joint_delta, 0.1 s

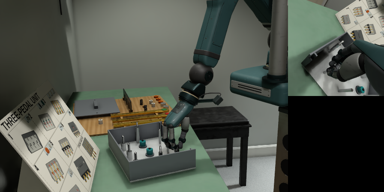R joints -93 38 122 -15 -2, 23 506 839, 2 -2 -100, -7 100 -2, 7, tips 16 37 124, 24 58 125, 7 58 125. Torso joints 640. Base. Camera -758 1020 1261, 86 -44 -27, -47 -88 -4

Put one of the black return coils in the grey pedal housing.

R499534493472501493t501510497i499494498m500495498 B500500500
